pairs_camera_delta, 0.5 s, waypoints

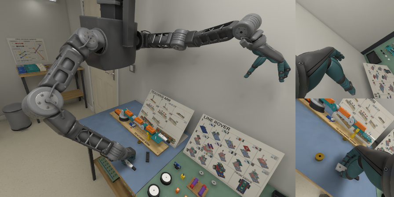R -125 380 809, -11 88 47, 62 -31 72, 19, tips 15 28 125, 24 62 126, 7 62 125, -10 40 65. L 492 -91 568, 16 79 59, -85 -20 49, 96, tips 15 12 123, 21 -106 124, 4 -106 125, -13 -107 122. Base. Camera 1591, 10 -88 -47

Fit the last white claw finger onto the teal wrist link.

R: position x=+13 y=-30 z=-8 rotation rx=+0.2 ry=+0.5 rz=+0.2 grip=-16 thumb thumb_x=+1 thumb_y=+14 thumb_z=-4 index index_x=-1 index_y=-7 index_z=-2 middle middle_x=+0 middle_y=-6 middle_z=-2 ring ring_x=+0 ring_y=+0 ring_z=-6 | L: position x=+0 y=+0 z=+0 thumb thumb_x=+0 thumb_y=+0 thumb_z=+0 index index_x=+0 index_y=+0 index_z=+0 middle middle_x=+0 middle_y=+0 middle_z=+0 | base forward=+0 left=+0 turn_left=+0.0
